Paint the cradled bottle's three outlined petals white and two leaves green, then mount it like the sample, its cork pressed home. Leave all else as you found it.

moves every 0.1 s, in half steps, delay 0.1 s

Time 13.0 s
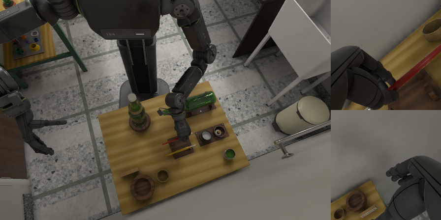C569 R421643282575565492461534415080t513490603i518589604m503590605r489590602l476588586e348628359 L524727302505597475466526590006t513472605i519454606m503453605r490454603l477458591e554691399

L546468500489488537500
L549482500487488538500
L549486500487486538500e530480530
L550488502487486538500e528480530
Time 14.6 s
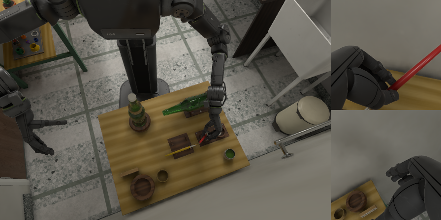C569 R422643282575565492461534415080t513490603i518589604m503590605r489590602l476588586e348628359 L552714300444562445430500571006t513472605i519454606m503453605r490454603l477458591e569680415

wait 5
L498498501
hold
hold
L499498503
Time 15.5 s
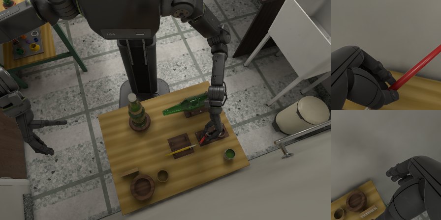C569 R422643282575565492461534415080t513490603i518589604m503590605r489590602l476588586e348628359 L552714300444562445430500571006t513472605i519454606m503453605r490454603l477458591e569680415

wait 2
L502514503
L504530502
L506542501
L503544501
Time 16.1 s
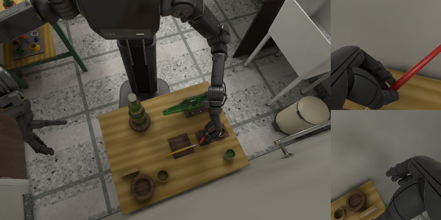C569 R422643282575565492461534415080t513490603i518589604m503590605r489590602l476588586e348628359 L552716300444562445430500571006t513472605i519454606m503453605r490454603l477458591e568680415

L501542502
L499536503
L499524503
L499508503
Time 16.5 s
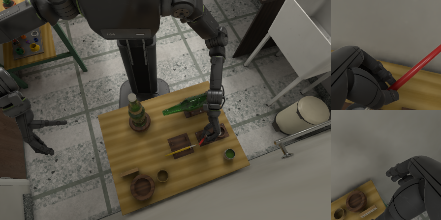C569 R422643282575566492461534415080t513490603i518589604m503590605r489590602l476588586e348628359 L552723300444561445430500571006t513472605i519454606m503453605r490454603l477458591e566682414

L499494503
L499480503
L501462502
L501446502
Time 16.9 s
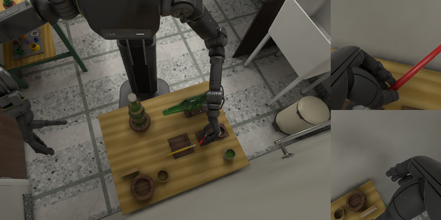C569 R422643282575565492461534415080t513490603i518589604m503590605r489590602l476588586e348628359 L552724300444562445430500571006t513472605i519454606m503453605r490454603l477458591e566683414

L501428502e527476503
L499412506
L496402522499504498500
L492404545498510497500
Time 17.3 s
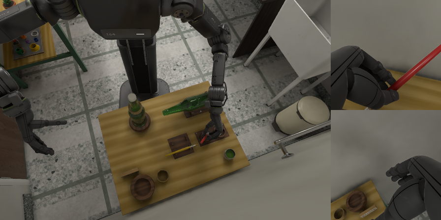C569 R422643282575565492461534415080t513490603i518589604m503590605r489590602l476588586e348628359 L553712300444562445430500571006t513472605i519454606m503453605r490454603l477458591e570679416

L487432580497518492500
L481464606495524489500
L480490609495524489500
L484500593496522491500
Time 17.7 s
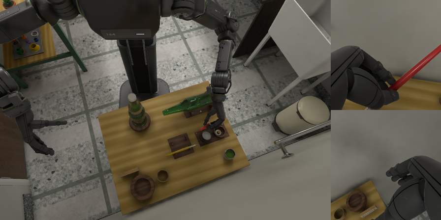C569 R422643282575565492461534415080t513490603i518589604m503590605r489590602l476588586e348628359 L551699312442563449436504577006t513472605i519454606m503453605r490454603l477458591e576668426

L487502577497518492500
L488504571498516494500
L489504568495516493500
L490502570495516493500
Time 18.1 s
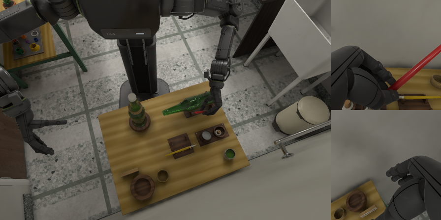C569 R422643282575565492461534415080t513490603i518589604m503590605r489590602l476588586e348628359 L548699327440566454446509583006t513472605i519454606m503453605r490454603l477458591e578658438

L491502567497516495500i498509497r500503498
L492502562498514494500e484470543
L492506559500512493500e453506559
L491504565498512494500e422532573
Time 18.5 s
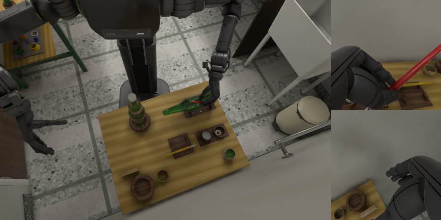C569 R422643282575565492461534415080t513490603i518589604m503590605r489590602l476588586e348628359 L547700339439567459454512588006t513472605i518453606m503453605r490455602l477458591e578648446

L487504572497516495500t500488496r500501500e408532578
L486502575495518493500e402530573
L486512571495516493500e394538561
L486528563497512495500e386548547
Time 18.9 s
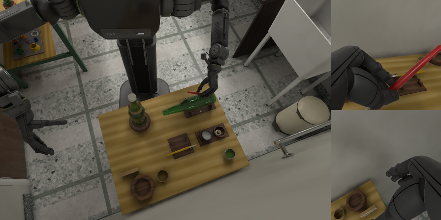C569 R422643282575565492461534415080t513490603i518589604m503590605r489590602l476588586e348628359 L545701350438569462461515591006t513472605i517454606m503453605r489455602l477458591e563653459

L485538552e394552529
L487538538e411546515
L492528523500502500500e446530506
Le474514501
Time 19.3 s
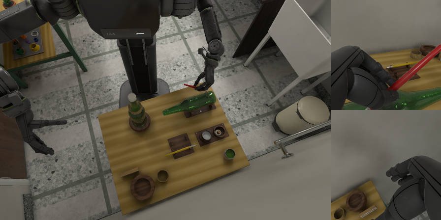C569 R421643282575565492461534415080t513490603i518589604m503590605r489590602l476588586e348628359 L543707360438570464466517593006t513472605i517454606m503453605r489455602l477458591e544662466

hold
hold
L501500502
hold
